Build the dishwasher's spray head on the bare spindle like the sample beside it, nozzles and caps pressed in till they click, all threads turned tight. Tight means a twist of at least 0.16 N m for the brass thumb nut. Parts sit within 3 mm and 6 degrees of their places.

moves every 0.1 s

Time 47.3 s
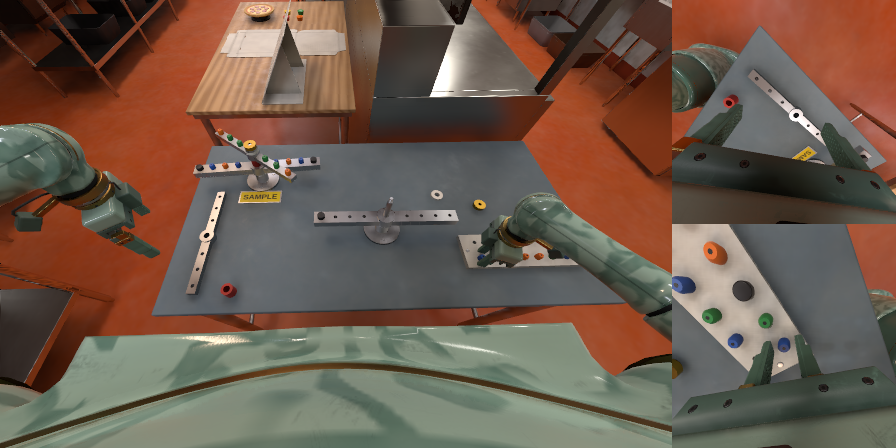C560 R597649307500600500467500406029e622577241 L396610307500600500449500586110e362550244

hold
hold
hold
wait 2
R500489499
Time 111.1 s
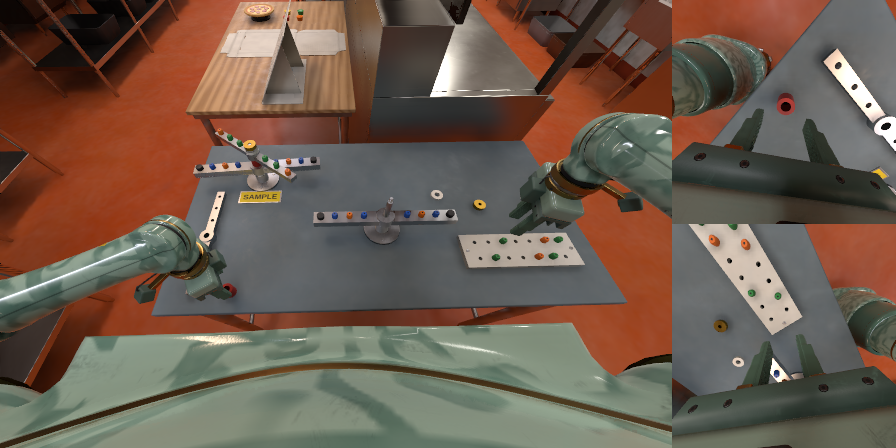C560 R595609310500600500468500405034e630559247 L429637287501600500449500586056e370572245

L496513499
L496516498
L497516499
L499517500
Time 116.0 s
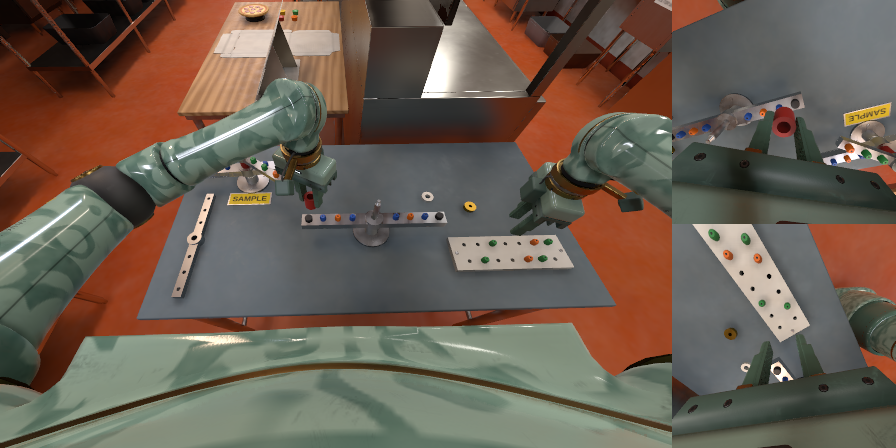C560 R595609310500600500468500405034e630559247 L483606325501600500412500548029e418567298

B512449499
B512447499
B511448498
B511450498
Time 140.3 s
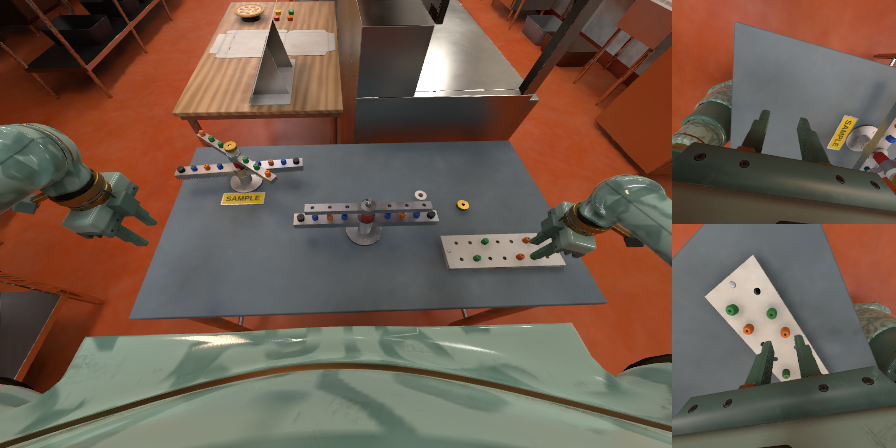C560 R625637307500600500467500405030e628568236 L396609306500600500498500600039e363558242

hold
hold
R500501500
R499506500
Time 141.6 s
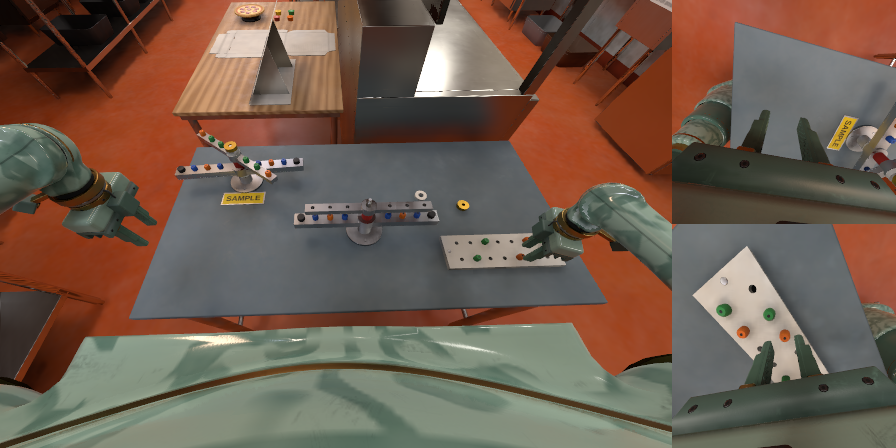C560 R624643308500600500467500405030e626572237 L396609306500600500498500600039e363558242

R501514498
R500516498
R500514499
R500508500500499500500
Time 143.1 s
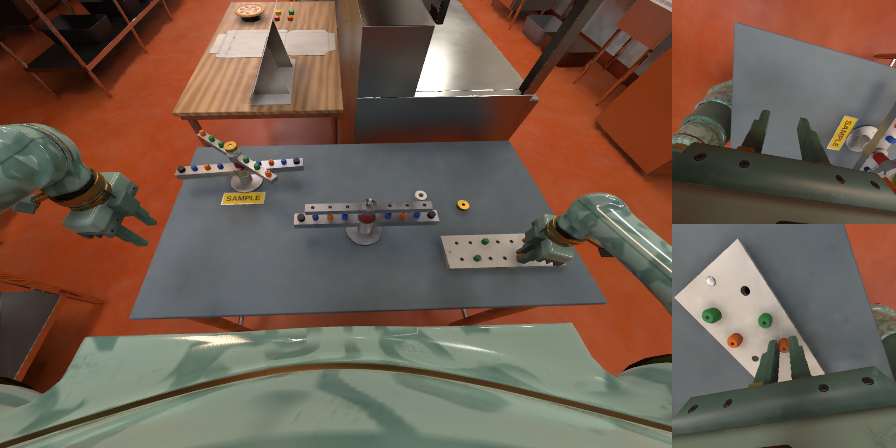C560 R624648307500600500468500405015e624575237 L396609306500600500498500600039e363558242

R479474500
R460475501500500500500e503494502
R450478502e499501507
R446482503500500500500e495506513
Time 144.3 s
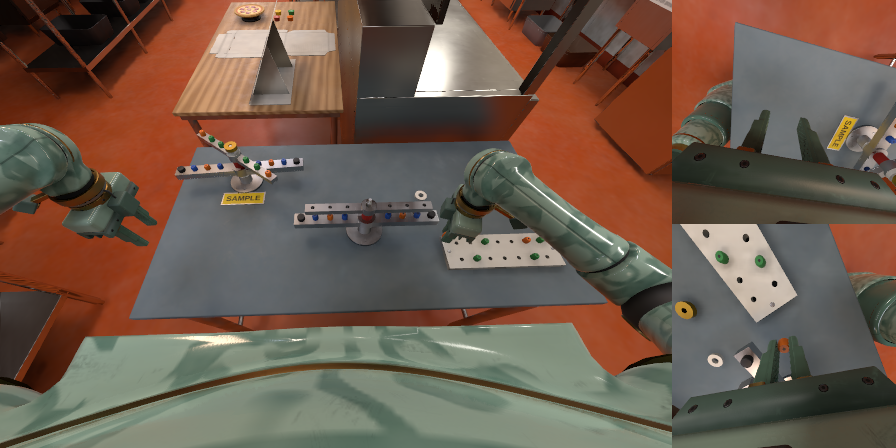C560 R562626313503600500468501405015e611583262 L396609306500600500498500600039e363558242

R445490509e467505539
R445491510e464502538
R445490510500501500500e462499536
R444490510e458497535
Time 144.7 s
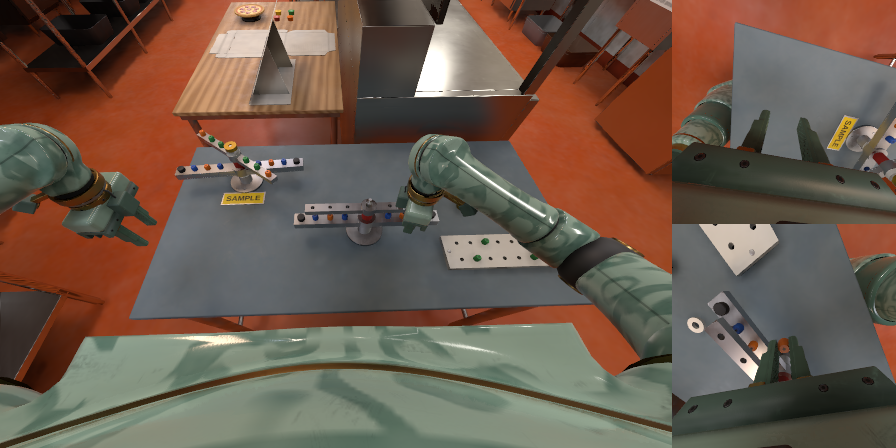C560 R538622317504600500468501405015e595583279 L396609306500600500498500600039e363558242

R446491510500500500500e459491534
R446491512e458487532
R446492513
R445492513500500500500
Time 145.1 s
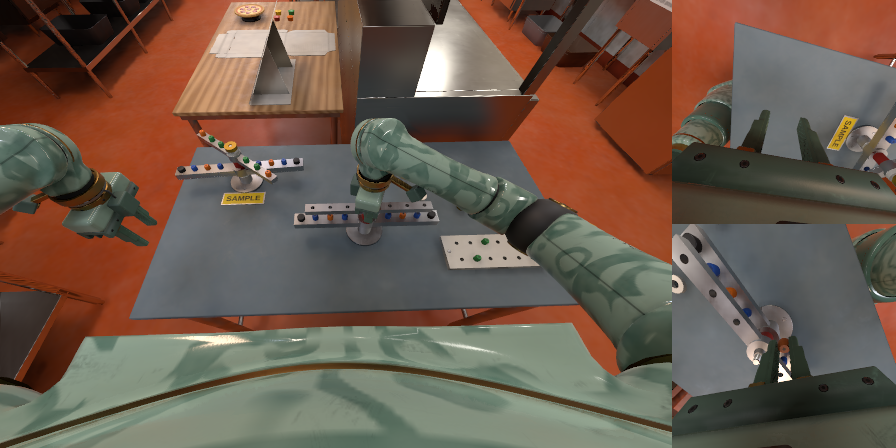C560 R515618323505600499468501405015e576579293 L396609306500600500498500600039e363558242

R446493513
R446494514e445494509
R448496514501500501500e444496503
R453497513501500500500e448494500
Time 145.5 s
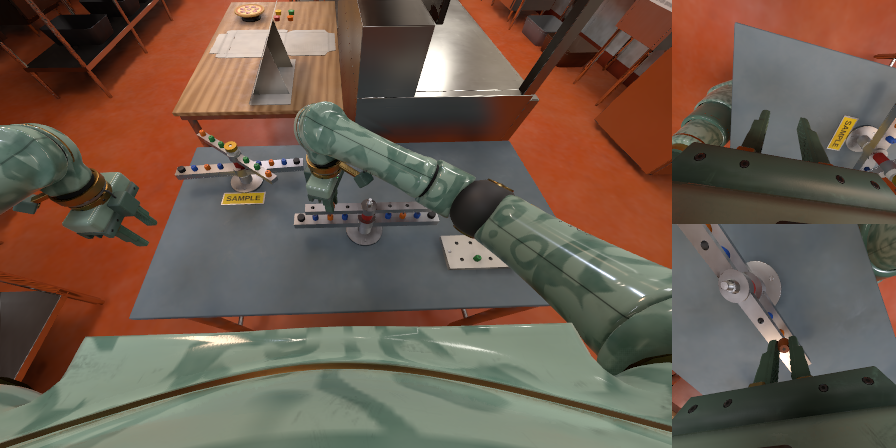C560 R492616329507600499468502405015e553575298 L396609306500600500498500600039e363558242

R466500509
R479503506
R491503503
hold
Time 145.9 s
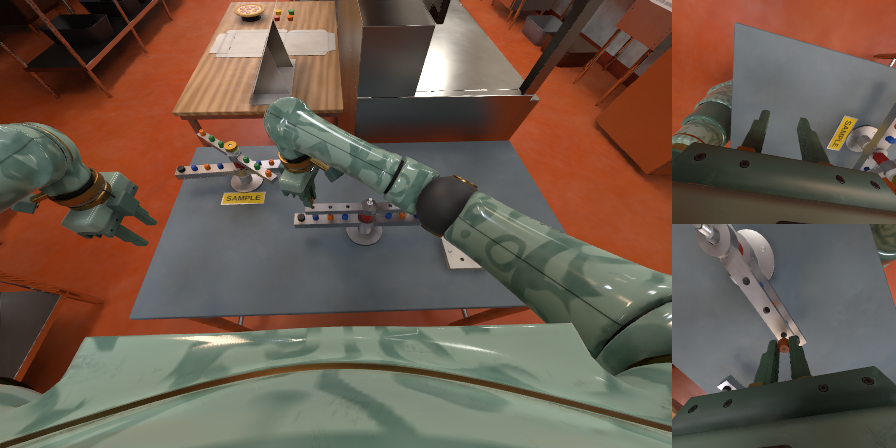C560 R481616332507600500468502405015e541572297 L396609306500600500498500600039e363557242

hold
hold
hold
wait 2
R502501499
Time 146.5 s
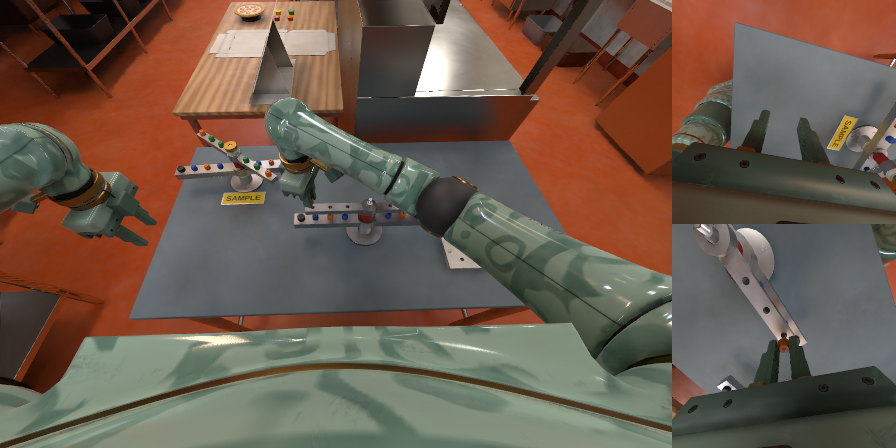C560 R481616332506600500468502405015e541573297 L396609306500600500498500600039e363557242

R503504499
R502509499
R501513499
R501514500
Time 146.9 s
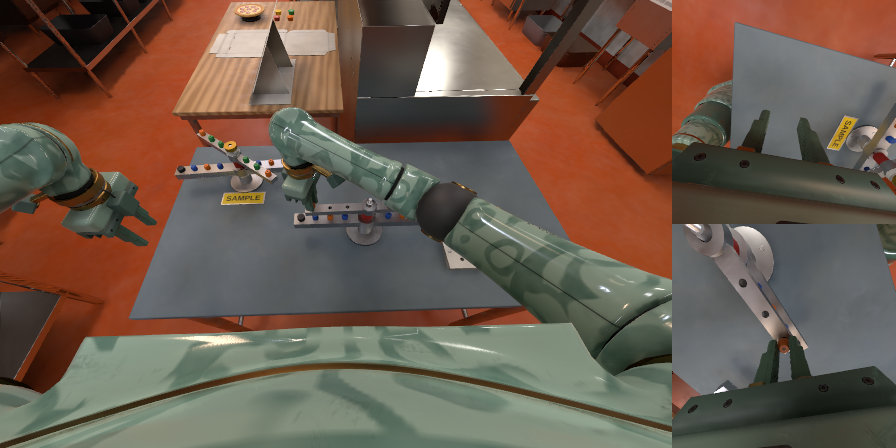C560 R482621331507600500468502405015e542575296 L396609306500600500498500600039e363557242

R501515500
R501516500
R501518499
R501516499
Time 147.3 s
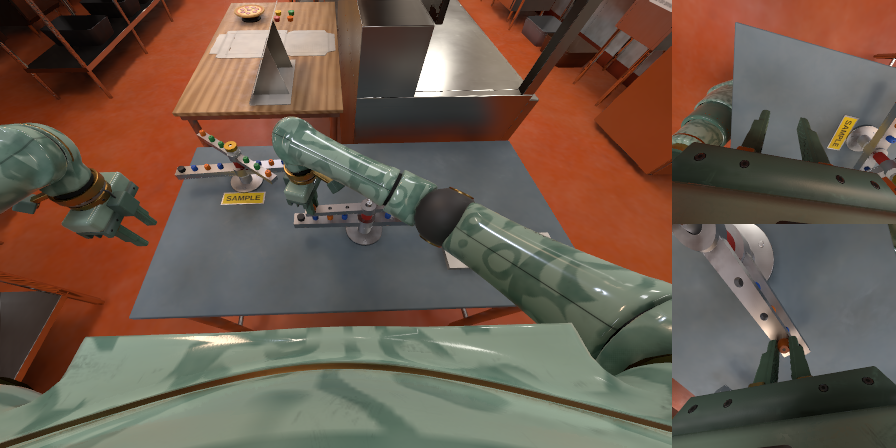C559 R482624332506600501468503405015e541577296 L396609306500600500498500600039e363558242

R501511499
hold
hold
R501504499500500502500
R501498499500500504500
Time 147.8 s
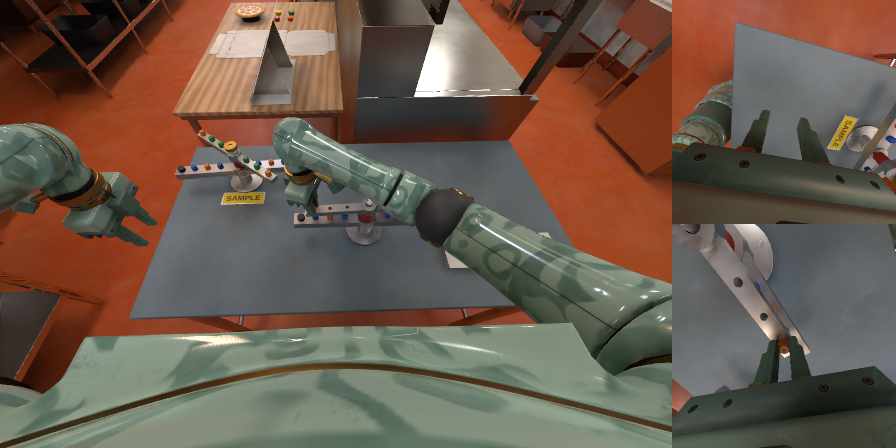C559 R482624332505600501468502405015e542577295 L396609306500600500498500600039e363557242

R501494500499500504500
R501492500499500504515
R501493499
hold
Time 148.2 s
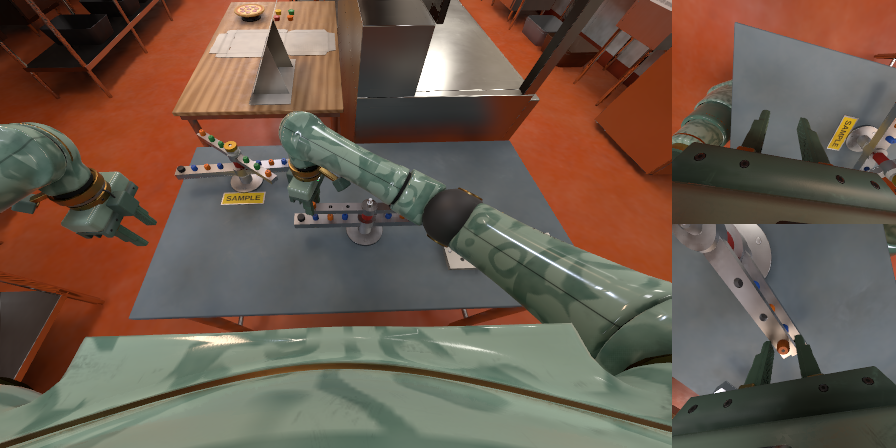C560 R482622331500600500468500405030e545577295 L396609306500600500498500600039e363557242

hold
hold
R500499500
hold
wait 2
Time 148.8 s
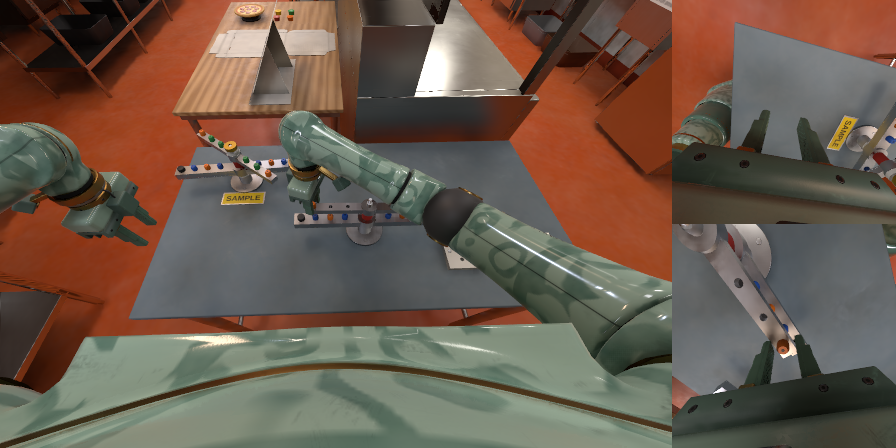C560 R482621331500600500468500405030e545577295 L396609306500600500498500600039e363557242

R500490500
R503480498
R518479493
R535486486
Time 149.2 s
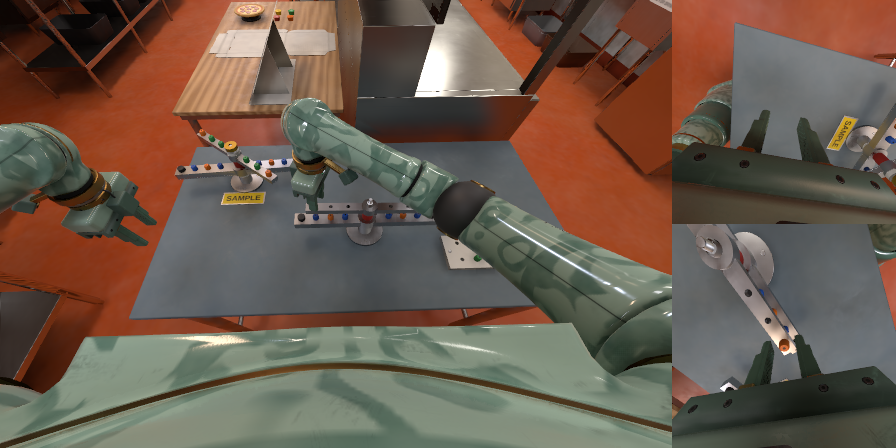C560 R488615329500600500468500405030e549575297 L396609306500600500498500600039e364557242

R547495483e551507497
R552503481e553510491
R553508481e554511486
R553511483e552509482
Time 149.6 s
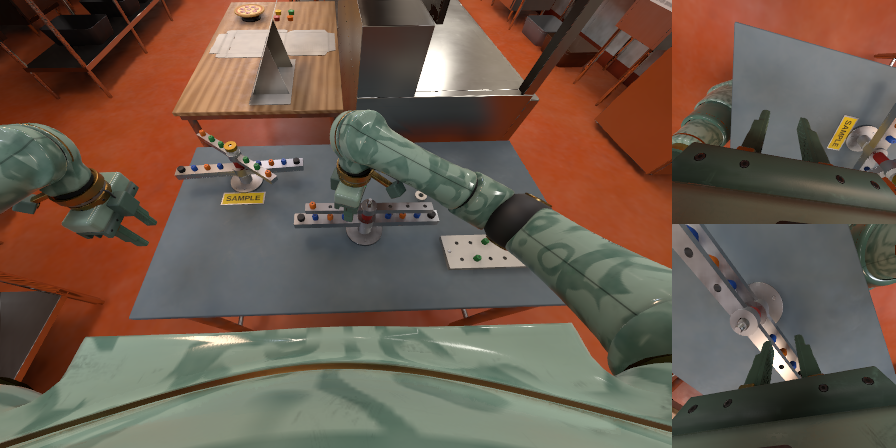C560 R509616322500600500468500405030e571579294 L396609306500600500498500600039e363557242

R553512484e550508478
R553512484e548507474
R553513485e545507470
R554513487e544505466
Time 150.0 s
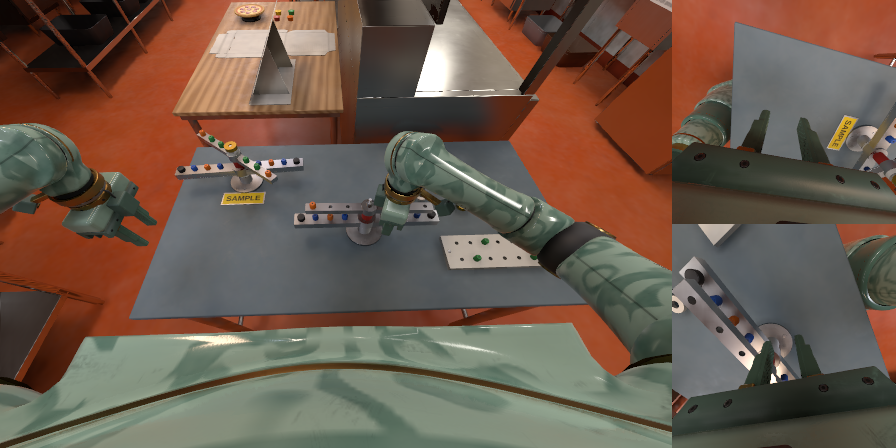C560 R531621316499600500468500405030e591582283 L396609306500600500498500600039e363557242

R555514488500500499500e542503464
R553514488e538500463
R553514489e535497462
R553514491e532493462
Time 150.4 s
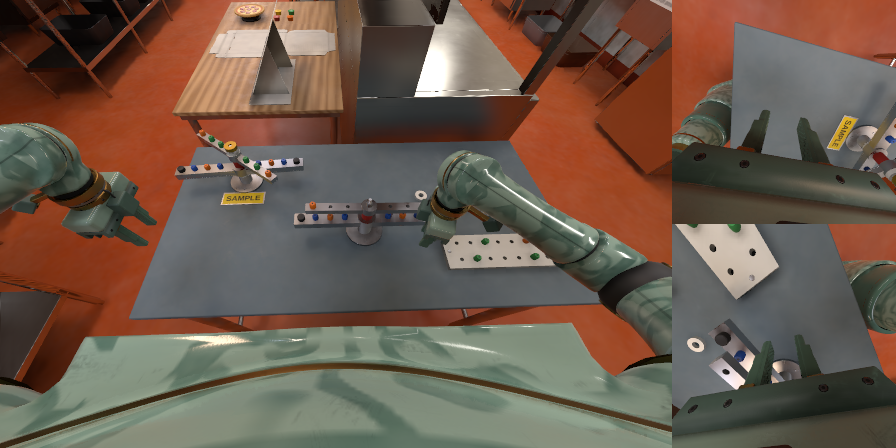C560 R554627311500600500468500405030e608583267 L396609306500600500498500600039e363557242

R552515492e529490464
R553516493e527488465
R553516494
R551516495
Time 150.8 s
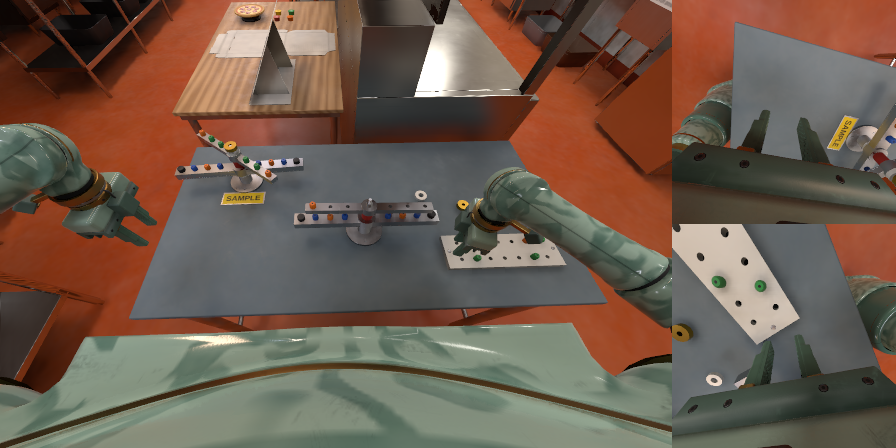C560 R577634308499600500468500405030e620577251 L396609306500600500498500600039e363557242

R548517496
R543517497
R532515498
R518511498
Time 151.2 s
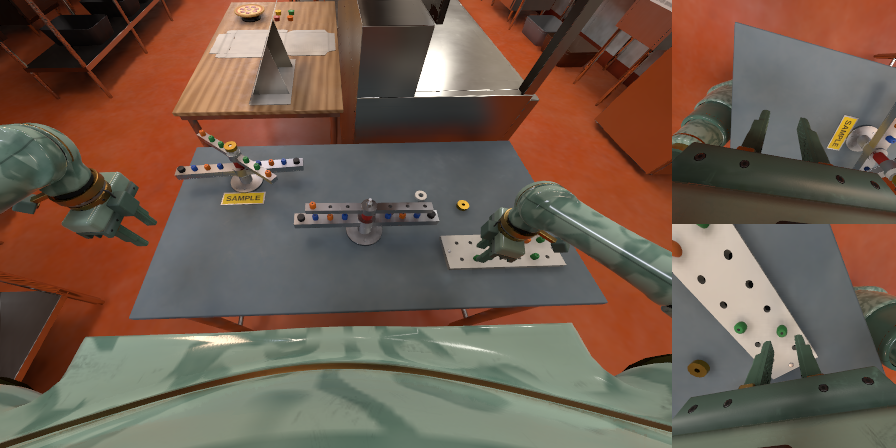C560 R593642307499600500467500405030e625572244 L396609306500600500498500600039e363557242

R507505499
hold
R500500500
hold
R500500500500499500500
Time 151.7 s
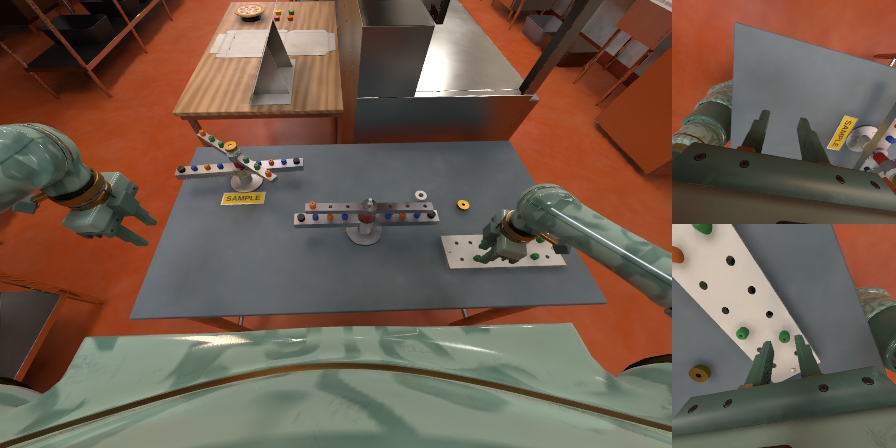C560 R594642307500600500468500405030e625572243 L396609306500600500498500600039e363557242

hold
hold
R499506499
R499513499e494511498
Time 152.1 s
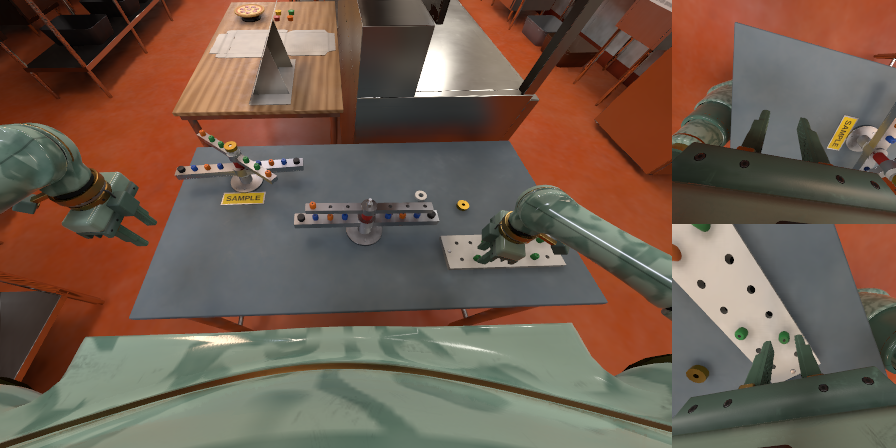C560 R594644307500600500468500405030e625572243 L396609306500600500498500600039e363557242

R500515499
R500513500
R500508500
hold
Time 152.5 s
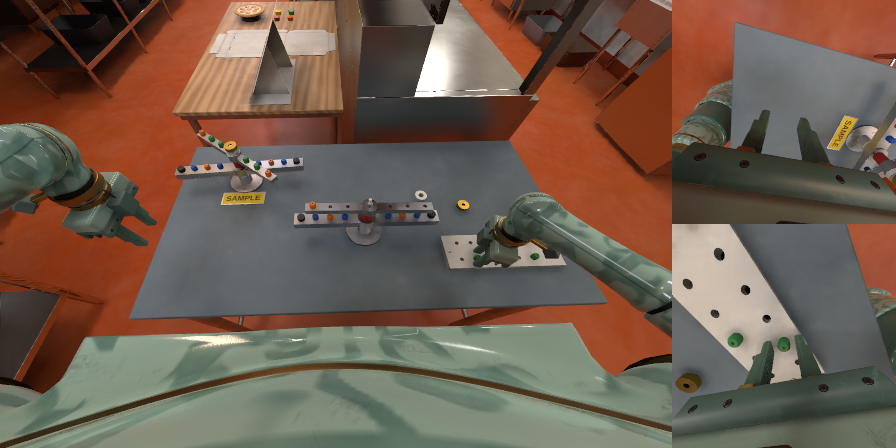C560 R594649307500600500468500405030e623576242 L396609306500600500498500600039e363557242

R500500499
R500500499500500500470
hold
hold
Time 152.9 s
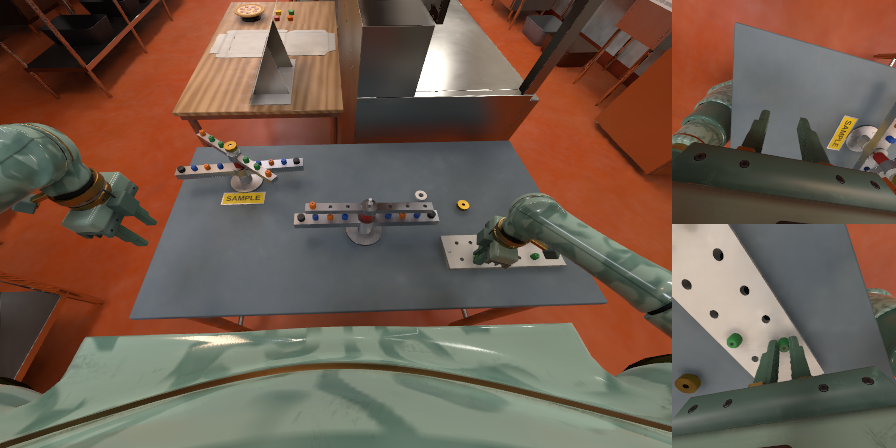C560 R594649306500600500468500405015e623576242 L396609306500600500498500600039e363557242

hold
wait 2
R500489500
R497477500
R481470501
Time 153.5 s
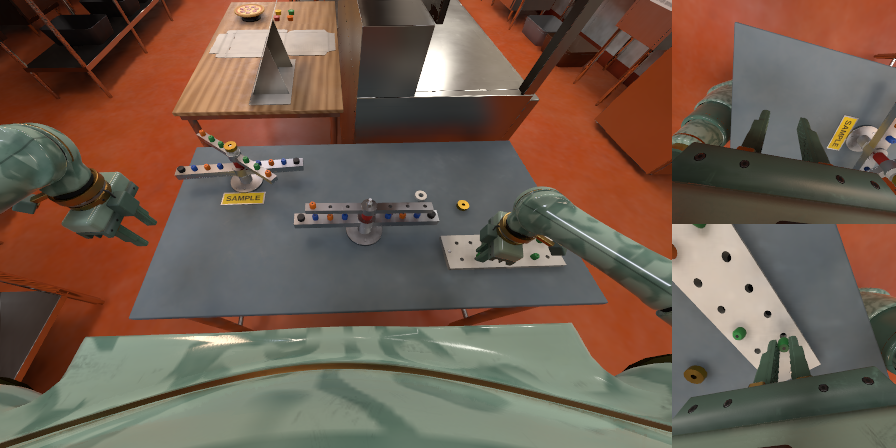C560 R592643307500600500468500405015e624573243 L396609306500600500498500600039e363557242

R464470502500500499500
R453473504
R449477505
R448480506500501500500
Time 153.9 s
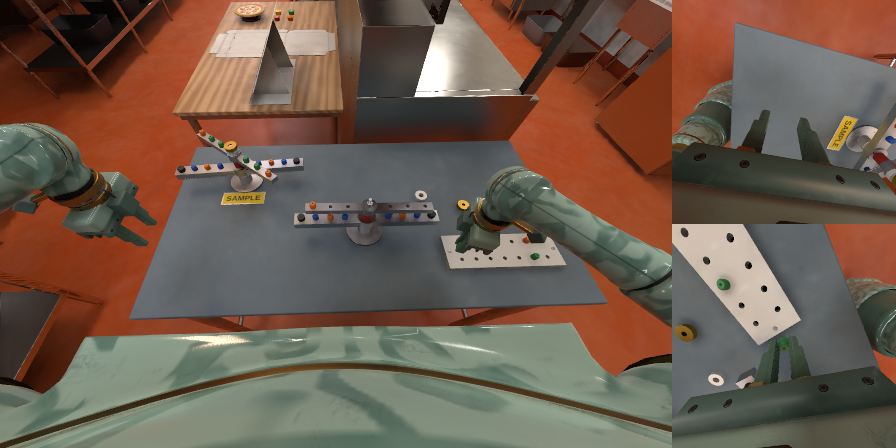C560 R572632308501600500468501405015e621576252 L396609306500600500498500600039e363557242

R448482507500501499500e473516535
R447483509e469514538
R447484510e467508540
R447484511e465503541
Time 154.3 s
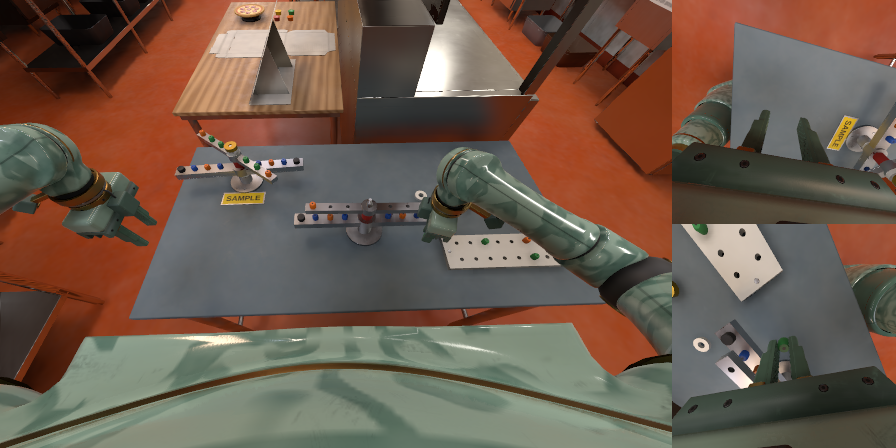C560 R550624313503600500468501405015e608582268 L396609306500600500498500600039e363558242

R447485512500500499500e462499542
R447486512e460496540
R447486513e458493536
R448487515500500500500e455492533
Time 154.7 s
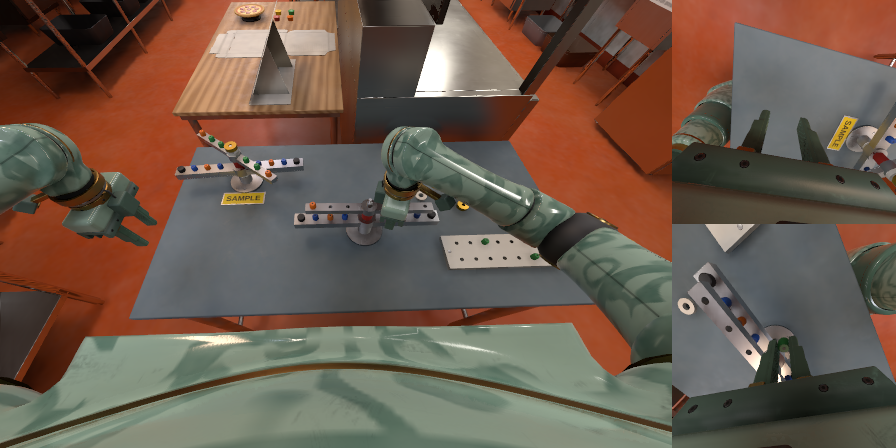C560 R527618318505600500468502405015e591580286 L396609306500600500498500600039e363558242

R448488516e452491529
R448489518500500500500e450492524
R448491519e448492518
R451494519501500500500e447493512
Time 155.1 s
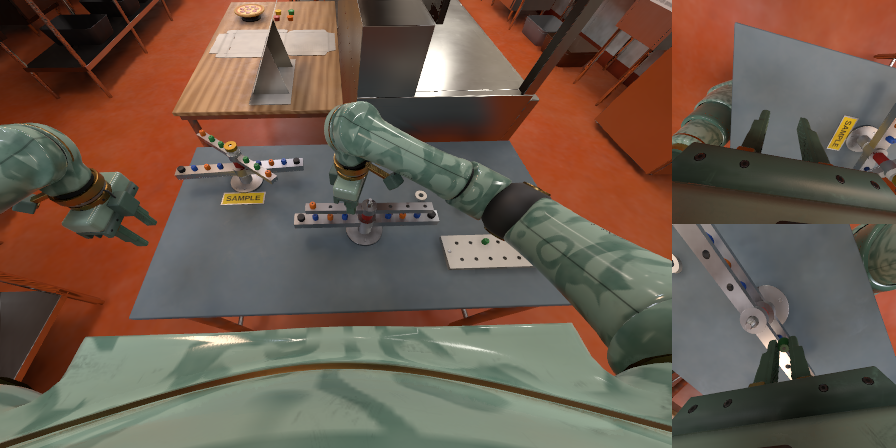C560 R505614327506600500468502405015e569576297 L396609306500600500498500600039e363558242

R456498517501500500500e451495506
R469503512e464500501
R482507508e478504497
R494505504e491504497
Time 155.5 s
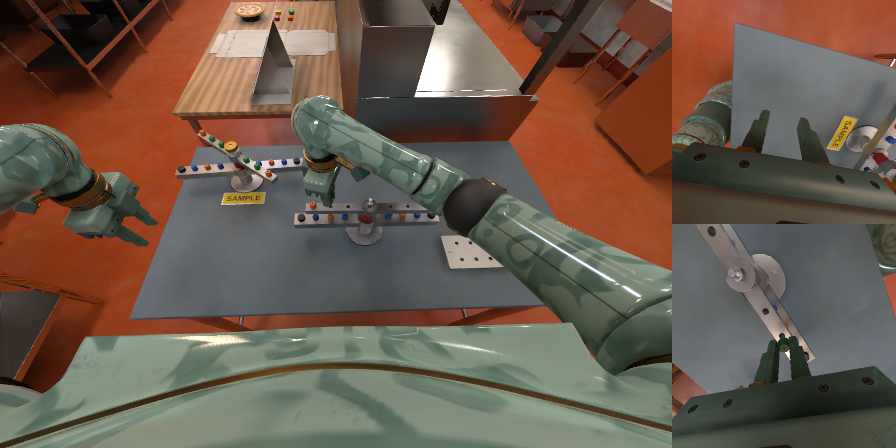C560 R493616331506600500468502405015e553575298 L396609306500600500498500600039e364558242

R499502501500500500500e497502499
hold
hold
hold
hold
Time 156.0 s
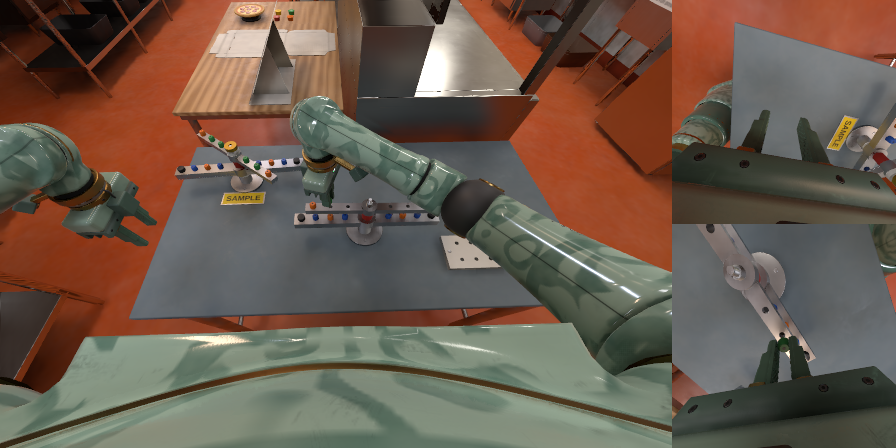C560 R493616331507600500468502405015e552575298 L396609306500600500498500600039e363557242

hold
R502503501
R503506502
R503510501
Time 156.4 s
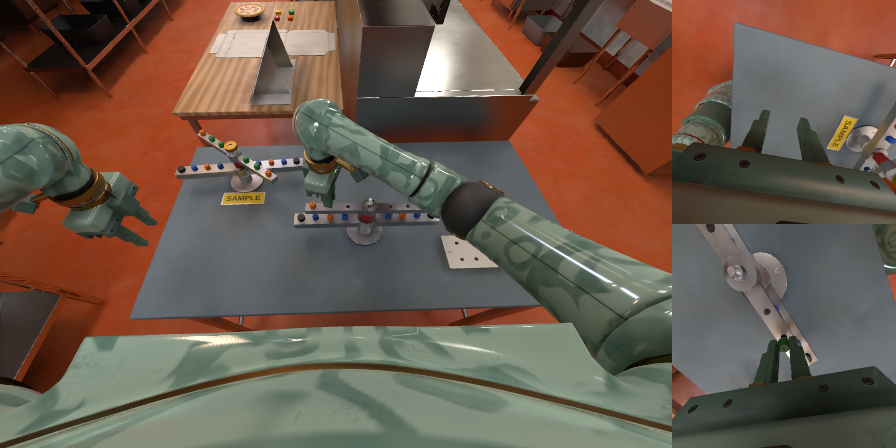C560 R493617332507600500468502405015e552576297 L396609306500600500498500600039e363557242

R501513500
R500514499
R501513499
R502515499
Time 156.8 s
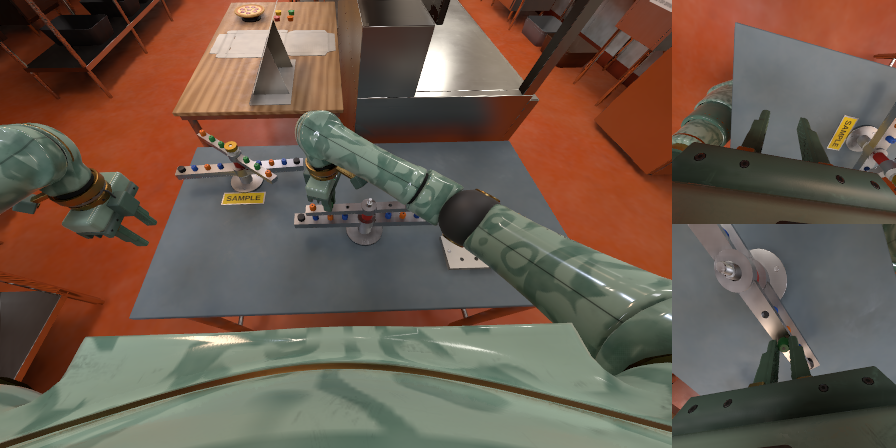C559 R493622332506600501468502405015e552578296 L396609306500600500498500600039e363558242

R503518500
R503517500
hold
hold
